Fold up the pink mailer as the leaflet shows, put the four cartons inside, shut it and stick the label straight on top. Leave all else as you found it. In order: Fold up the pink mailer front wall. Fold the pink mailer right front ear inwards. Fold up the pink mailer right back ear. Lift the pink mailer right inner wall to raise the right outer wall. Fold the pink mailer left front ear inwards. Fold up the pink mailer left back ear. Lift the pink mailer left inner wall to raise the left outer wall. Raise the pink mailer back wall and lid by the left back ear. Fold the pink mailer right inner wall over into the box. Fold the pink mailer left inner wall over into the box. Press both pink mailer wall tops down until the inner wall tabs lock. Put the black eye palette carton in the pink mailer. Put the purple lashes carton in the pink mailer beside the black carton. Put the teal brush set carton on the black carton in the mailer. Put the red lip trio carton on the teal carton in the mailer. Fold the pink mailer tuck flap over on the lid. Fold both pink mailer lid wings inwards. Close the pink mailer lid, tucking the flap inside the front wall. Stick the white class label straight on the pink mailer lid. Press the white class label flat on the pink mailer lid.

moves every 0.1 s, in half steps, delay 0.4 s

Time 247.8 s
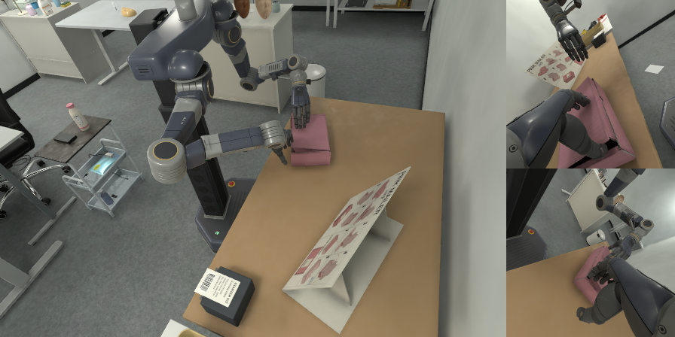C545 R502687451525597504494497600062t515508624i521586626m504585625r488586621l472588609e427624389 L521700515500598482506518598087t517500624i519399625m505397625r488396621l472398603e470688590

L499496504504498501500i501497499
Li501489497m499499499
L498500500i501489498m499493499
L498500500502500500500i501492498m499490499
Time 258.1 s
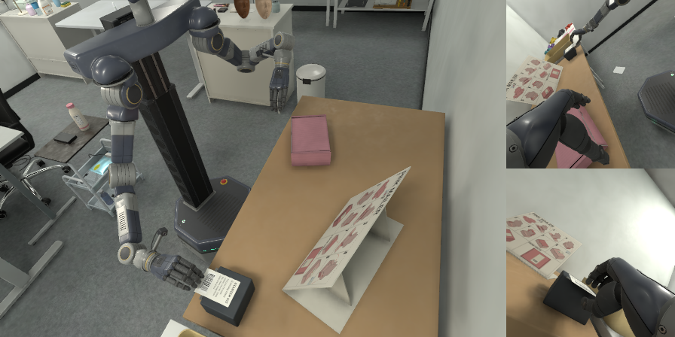C545 R431705346577553465548415477026t515527624i521567625m504568625r488568622l472570609e354681436 L501682530500600501531499595096t515512623i521395625m504394626r487393621l472396602e467669600

hold
Rt500505500i500495500m500496500r500495500l500495500
hold
Rt500505500i500495500m500495500r500495500l500495500
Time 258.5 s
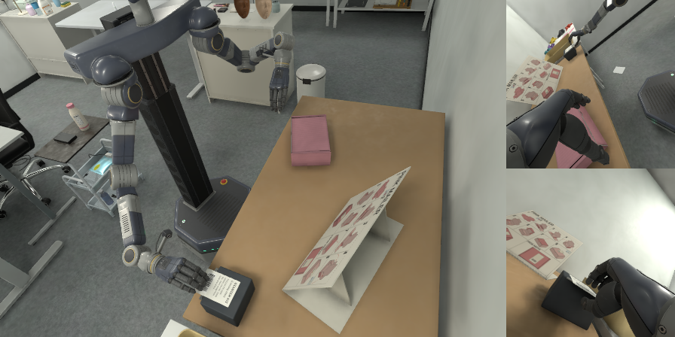C545 R434705344577553464548415477026t515527624i521567625m504568625r488568622l472570609e356681434 L501682530500600501531499595096t515512623i521395625m504394626r487393621l472396602e467669601

Rt500504500i500495500m500495500r500495500l500495500
Rt500504500i500495500m500495500r500495500l500495500
Rt500504500i500495500m500495500r500495500l500495500
Rt500504500i500495500m500495500r500495500l500495500
Rt500504500i500495500m500495500r500495500l500495500
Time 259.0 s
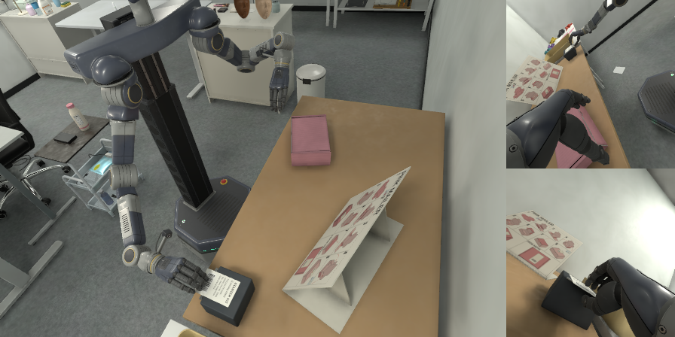C545 R434705344577553464548415477016t515531624i521562625m504564625r488563622l472565609e356681434 L501682530500600501531499595096t515512623i521395625m504394626r487393621l472396602e467669601

Rt500504500i500494500m500495500r500495500l501495500
Rt500500499i500499500m500495500r500495500l501496500
Rt501508498i500495498m500498499r500495500l500495500
Rt502521492i499489495m500496497
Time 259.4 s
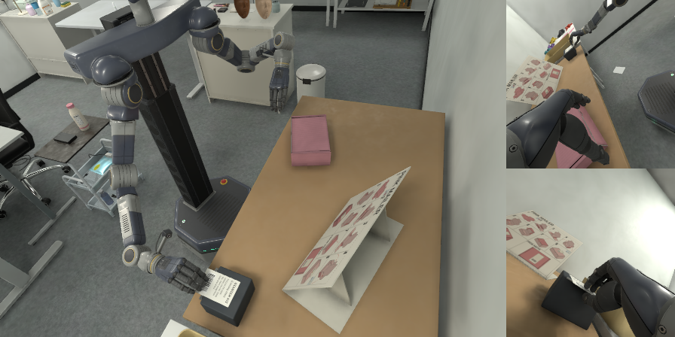C545 R434705344577553464548415477006t515536624i521556626m504557625r488557622l472559609e356681434 L501682530500600501531499595096t515512623i521395625m504394626r487393621l472396602e467669601

Rt504532485i499484492m501493495r500496498l500498500
Rt504531484i498482492m501491495r501494497
Rt504529485i497481491m501490495r501492496l500499500
hold
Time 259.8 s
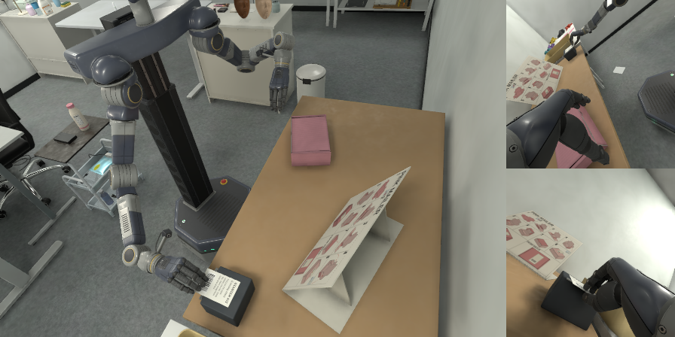C545 R434705344577553464548415478002t515537624i521554626m504554626r488551622l472553609e356681434 L501682530500600501531499595096t515512623i521395625m504394626r487393621l472396602e467669601

hold
hold
hold
R502494499
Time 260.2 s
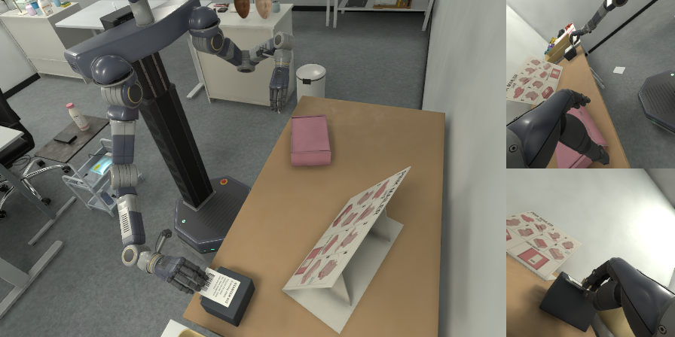C545 R434704344577552464548415478000t516542623i523553626m505554625r487552622l472551609e356681434 L501682530500600501531499595096t515512623i521395625m504394626r487393621l472396602e467669600

R506482498
R507474495
R509470495m500493497r502492496
R509464495500502500500
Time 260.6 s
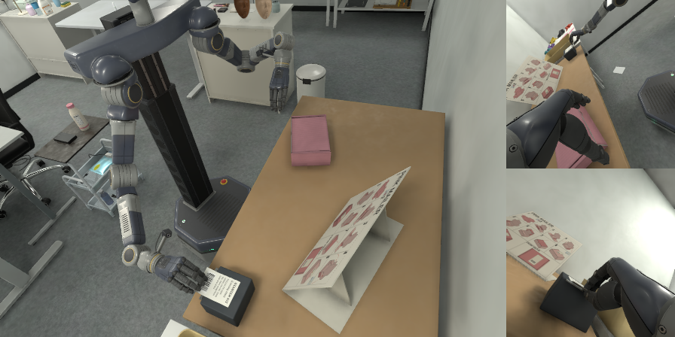C545 R435704344577552464548415478000t514542623i520553625m505553625r487551622l472550609e356681434 L501682530500600501531499595096t515512623i521395625m504394626r487393621l472396602e467669600

R511458496t505526486m500492495r501497499e489492493
R511452494t505526487r500501501
R511446494
R513444495
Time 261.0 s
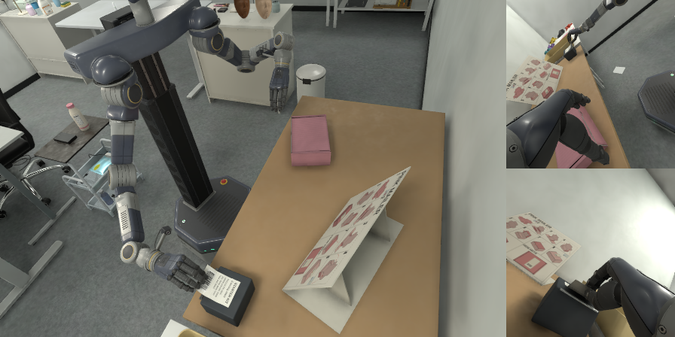C545 R436698344577553464548415478000t515543623i520552625m505553625r488546619l472550609e355680434 L501682530500600501531499595096t515512623i521395625m504394626r487393621l472396602e467669600

R514446497
R513446495e489482481
R513450495
R508468497
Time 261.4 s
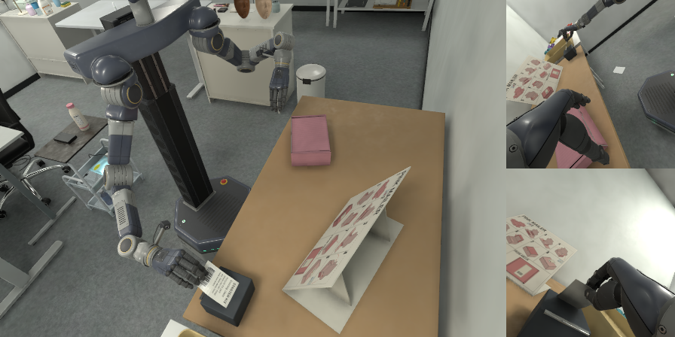C545 R439688342577553464548415477000t514544622i520553625m505554625r488545620l472550609e353678432 L501682530500600501531499595096t515512623i521395625m504394626r487393621l472396602e467669600

Rt505524488i500481491m500490495
hold
hold
R513488542501498502500 Lt500487502i500509501m500508500r500509500l500506503
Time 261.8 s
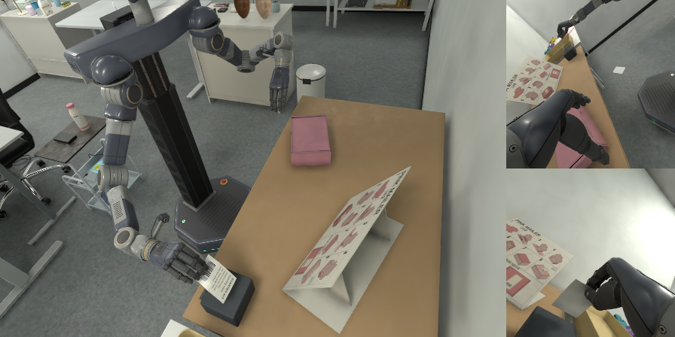C545 R442677341577553464548415477000t514544622i520553625m505554625r488546620l472550609e351675428 L501682530500600501531499595096t515512623i521395625m504394626r487393621l472396602e467669600

R529478581502494506500e467508527 Lt500484502i500512501m500512500r500513500l500509505
R534474596502494506500e459500523 Lt500486500i500512500r500512500l500507504
R536474595502494506500i501480490 Lt500491499i500510499m499511499r500512500l500505503
R536476595503494508500 Lt500490500i500511500m499511500r500513500l500509503
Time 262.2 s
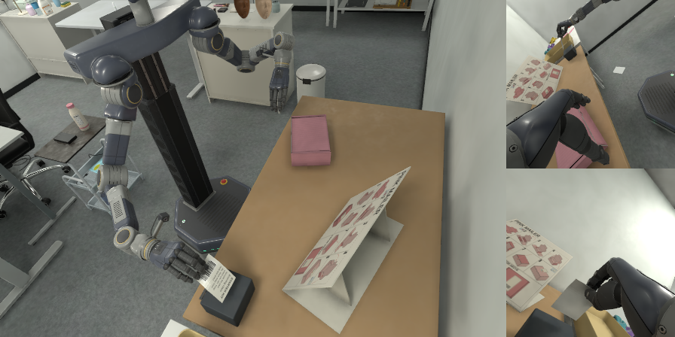C545 R443676341576553464548416477000t514544622i519553625m504553625r488546620l472550609e351675428 L501682530500600501531499595096t515511623i521396625m504394626r487394621l472396602e467669600

R536476593503494508500 Lt500486500i500512500m500512500r500512500l500510502
R535476592503494508500e453438464 Lt500487500i500512500m500512500r500512500l500511501
R536476593503494508500e454404436 Lt500490500i500512500m500512500r500512500l500513500
R536476593502492506500e469374413 Lt500498500i500505500m500511500r500505500l500512500
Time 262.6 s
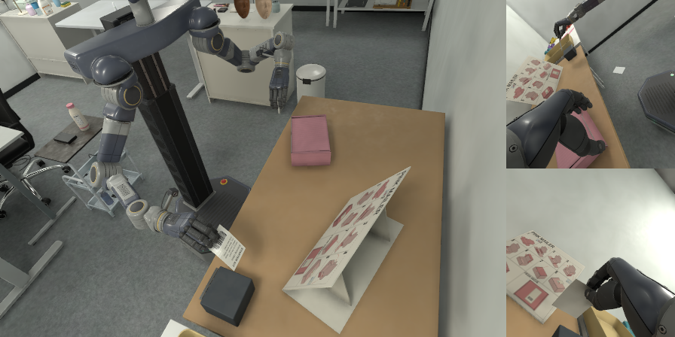C545 R451671362575558468553418478000t514544622i519553625m504553625r488546620l472550609e343675433 L501682530500600501531499595067t515493624i521412625m504409625r487411621l472405607e467669601

R536474595504492505500e499360407 Lt500498500i500504500m500505500r500504500l500506500
R536476593505494507500e529366415 Lt500497500m500503500r500502500l500504500
R535478592503496508500e552388431 Lt500495499i500504499m500501499
R535476592502494506500 Lt500498500i500501500m500501500
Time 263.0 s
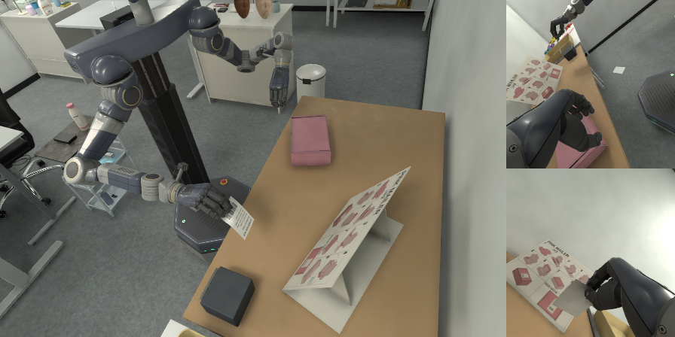C545 R459666383573562472559422479000t514544623i519553625m504553625r488546620l472550609e332661426 L501682530500600501531499595038t515479625i521428625m504425626r487427622l472422609e467669600

R537478591502494506500 L503500501t500496499i500503500m500502500
R541490590501494502500 L523502498499494498500t500501500i500499500m500500501
R546502588499494498500 L544506493499490498500i500499500m500501500
R553512583499494496500 L552508492499488498500m500500499
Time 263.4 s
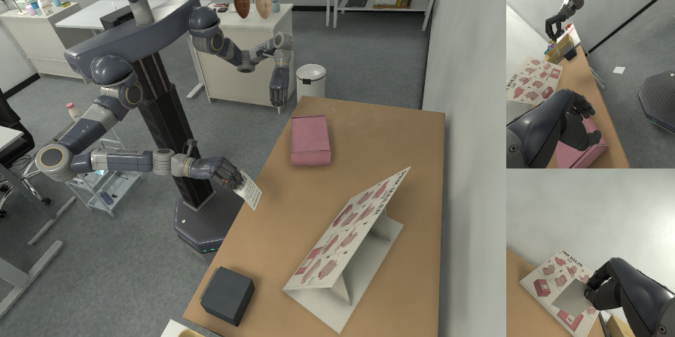C545 R467661404571567478564425480000t516544623i519553625m505553625r488546620l472550609e337633407 L501682530500600501531499595030t515476624i521431625m504429625r488429621l472427609e467669600

R556520580500494494500t503524488i500480490 L554508491499486498500m500500499
R558524579499494490500 L555508493497486499500
R556524580499494490500 L553506494497488497500
R556524580499494492500 L552506492499488496500
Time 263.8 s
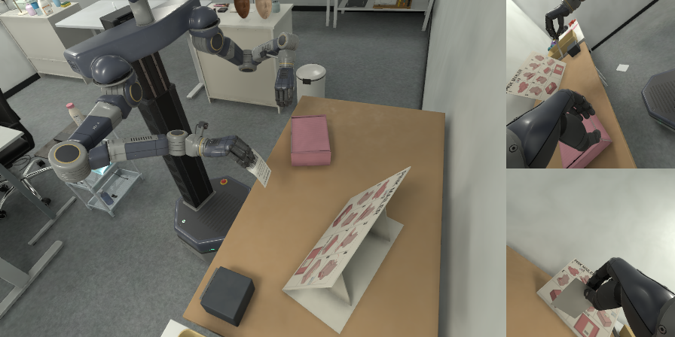C545 R477660424571567481565426483000t516543623i519553625m505553625r488546620l472550609e355625399 L508683529500600501526499597030t515476624i521430625m504430626r488429621l472428609e469668600

R556524580499494490500 L552506492499486498500e526486495
R558524579499494490500t502523489 L552508492499486498500
R556524578499494492500 L552508492499488496500
R556522578499494490500e578538546 L552506492499488496500
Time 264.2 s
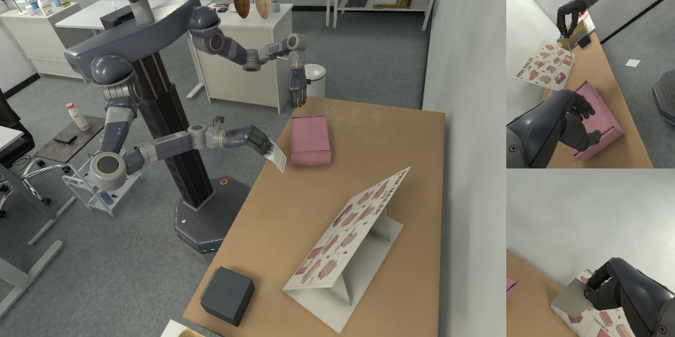C545 R490666441576563484561422486000t516543623i520552625m505553625r488546620l472550609e376638400 L520685527501600499516501599031t515476624i521430625m504430625r488429621l472428609e474667597

R556524578499494490500e576532551 L552506492499486496500
R556524578499494492500e572530557 L552506490499486496500
R556524578499492492500e568526560 L548506491499488498500
R556522578499492490500e568518565 L528502494499494498500
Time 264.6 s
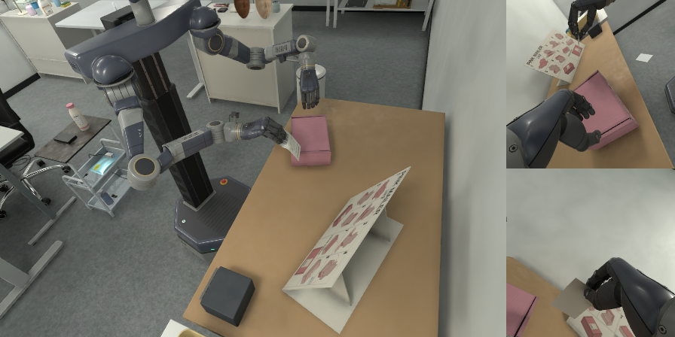C545 R504671459581558487557418489000t516543623i520552625m505553625r488546620l472550609e394651408 L533687525503600499507501600031t515476624i521430625m504430625r488429621l472428609e480664595

R556522578499494490500e565514570 L508498497499498498500
R556522578499494490500e563508575
R552522573499494492500e556504573
R531512544t501523489
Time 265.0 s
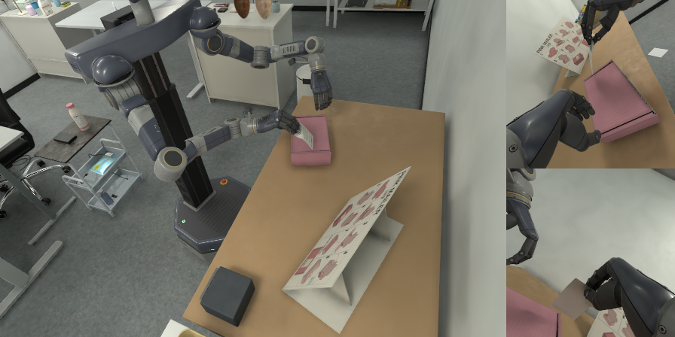C545 R517677476585552491552415493000t516543623i520552625m505553625r488546620l472550609e411657420 L544689523504600499497502600031t515476624i521430625m504430625r488429621l472428609e485662592

hold
hold
hold
hold
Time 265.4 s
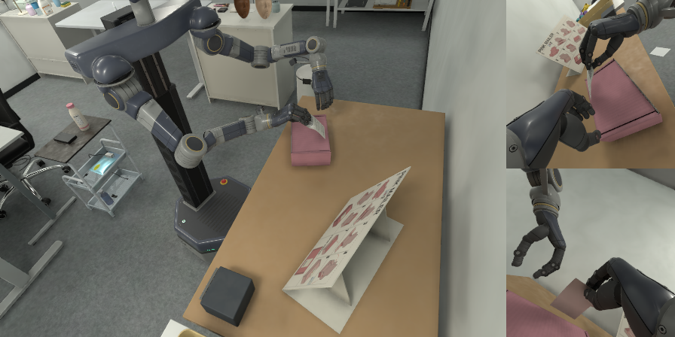C545 R530682493588547494547412496000t516543623i520552625m505553625r488546620l472550609e424660436 L545689523504600498497502600031t515476624i521430625m504430625r488429621l472428609e486662592

hold
hold
hold
hold
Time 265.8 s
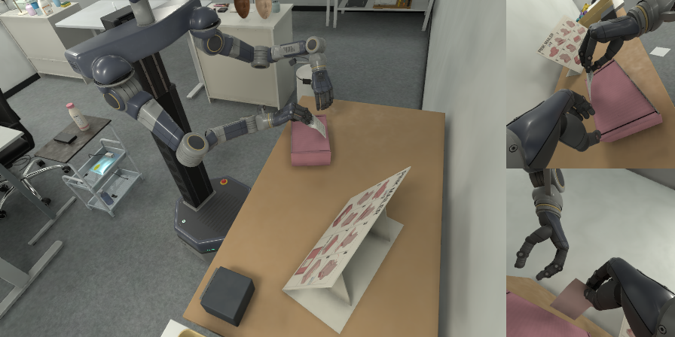C545 R530682493588547494546411496000t516543623i520552625m505553625r488546620l472550609e425660438 L545689523505600498497502600031t515476624i521430625m504430625r488429621l472428609e486662592

R491510499499500492500
R485524501496502484500 L496500495
R485528505494502483500t500523489 L495502463
R485526505495502485500 L493506428
R485526501497502486500 L492508412
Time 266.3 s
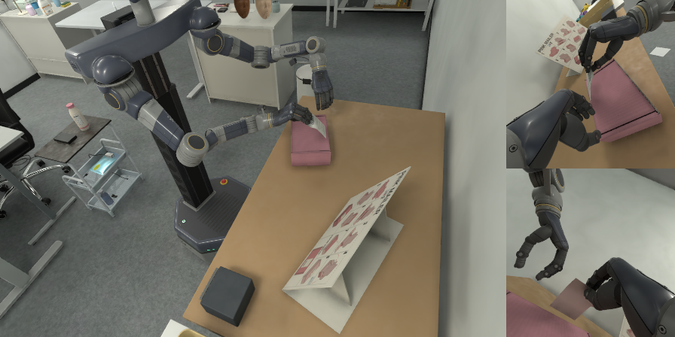C545 R530682493588547494546411496000t516543623i520552625m505553625r488546620l472550609e425660438 L545689523504600498497502600031t515476624i521430625m504430625r488429621l472428609e485662592

R483524500499500490500 L491508410e529494458
R484522502499500492500 L489508417e526492461
R484522502500500494500 L489512428
R484520502498500494500 L486524450
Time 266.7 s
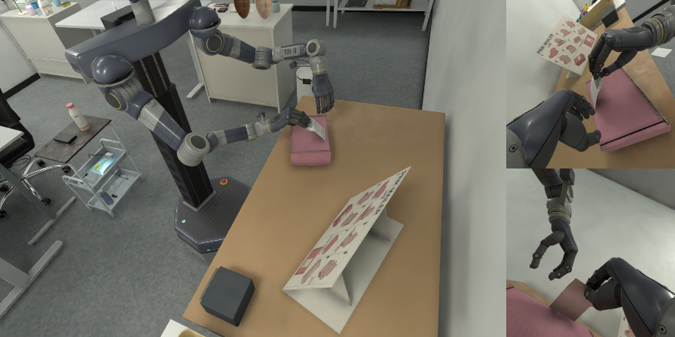C545 R528687494593536491536407499000t516543623i520552625m505553625r488546620l472550609e425664442 L544690515504600498497502600031t515476624i521430625m504430625r488429621l472428609e488662588

R484520502498500494500 L484534472
R490512501e503502509 L485534488
L489530498
R500498500 L490526501
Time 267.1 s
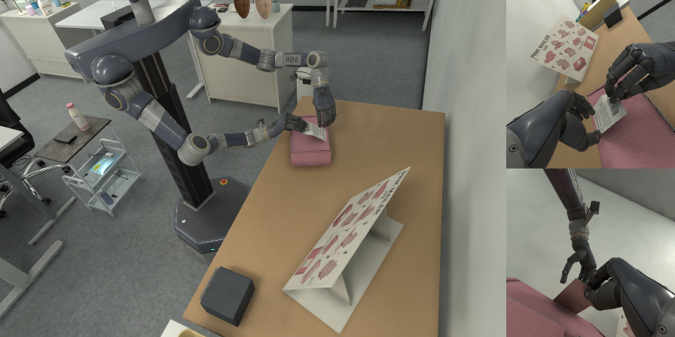C545 R525693494595529491529404499000t515543623i520552625m505553625r488546620l472550609e424667446 L543692497504600499497502600031t515476624i521430625m504430625r488429621l472428609e494661579

R500500500t500522490 L494520500
L497514499
L497512499
L498514501
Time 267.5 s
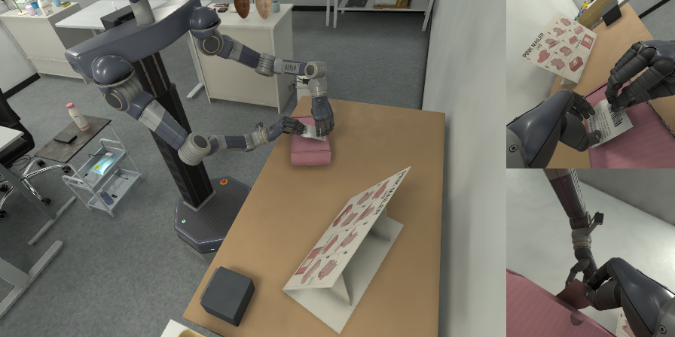C545 R523695494596527491527404500000t515543623i520552625m505553625r488546620l472550609e424668448 L540700493504600498497502600031t515476624i521430625m504430625r488429621l472428609e491665577

Lt500495500i500502500
Lt501491499i500504499m500502500
Lt501490498i500505499
Rt499517493i499485493m500493496 Lt500492499
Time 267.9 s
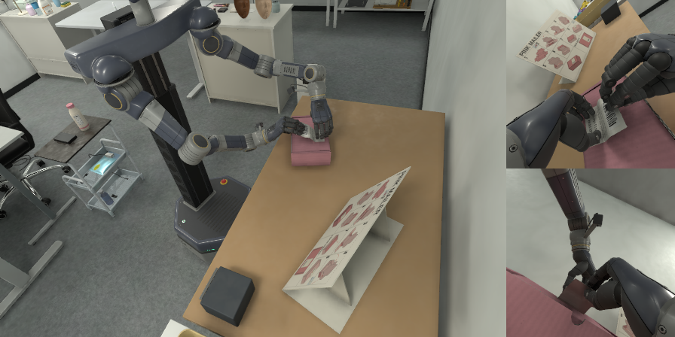C545 R523696494596527491527404500000t515543623i520552625m505553624r488546620l472550609e424668448 L540702493505600498497502600031t515477624i521430625m504430625r488429621l472428609e490666577

R499498498t500506498i500495498m500497499 Lt500494499i500501500
Rt501499500i501501500m500501500r500501500l500501500 Lt500499500i500499500
Rt501498500i502502500m500502500r500502500l500503500 Lt500502501i500498501m500499500
Rt500497500i501503500m500503500r500504500l500504500 Lt500504501i500497501
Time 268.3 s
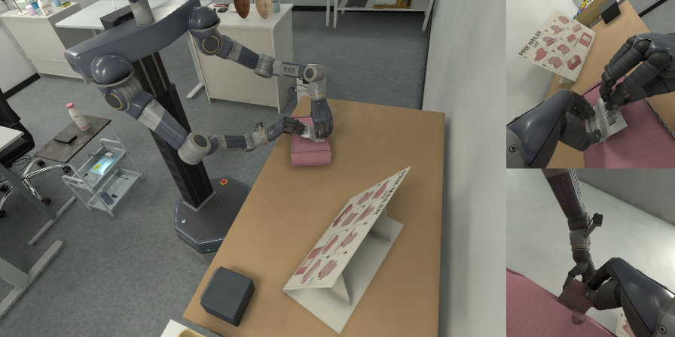C545 R523696494596527490527404500000t515543623i520552625m505553624r488546620l472550609e424668448 L540702493505600499497501600027t516474624i521433624m504431625r488429621l472428609e490666577

Rt500496500i500504500m500504500r500505500l500505500 Li500496501
Rt500485500i501512500m500512500r500516501l500515500 Lt500505501
Rt500480500i501514500m500513500r499520502l500517500 Lm500499501
Rt500480500l500511500
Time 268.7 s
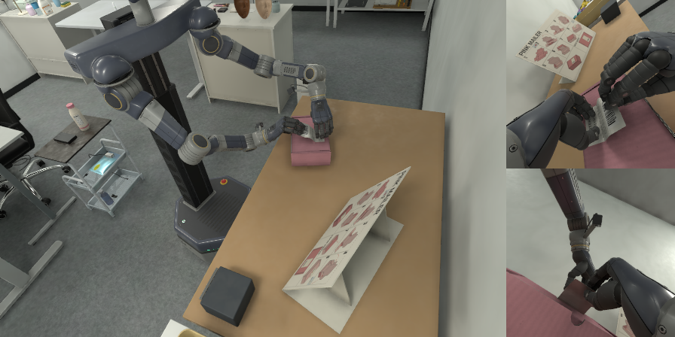C545 R523695494596527491527404500000t515541623i520554625m504554625r488546620l472551609e424668448 L540703493505600498497502600021t516469623i521435624m504432625r488429621l472428609e490666577

Rt499486500m500505501r500508501l500507500
Rr500503500
Lt500505502
Rt499500501
